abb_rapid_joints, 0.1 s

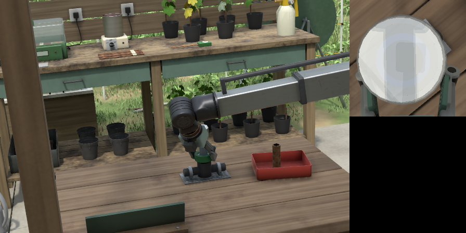R joints -6 83 215 215 -32 -100 118, 875 -27 75, -23 -54 -81, -92 39 0, 57. Torso joints 702. Base. Camera 834 1680 770, 7 -95 -31, -100 -5 -7
MoveAbsJ [-6.3,82.7,214.8,214.8,-31.5,-100.5,118.5], vmax, fine, tool0;
g_MoveTo 56.8;
Set_torso [702.1];
Set_base [0.0,0.0,0.0];

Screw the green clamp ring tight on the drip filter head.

MoveAbsJ [-6.3,82.7,216.8,216.8,-31.1,-101.3,119.7], vmax, fine, tool0;
g_MoveTo 80.0;
Set_base [-0.1,0.0,0.0];
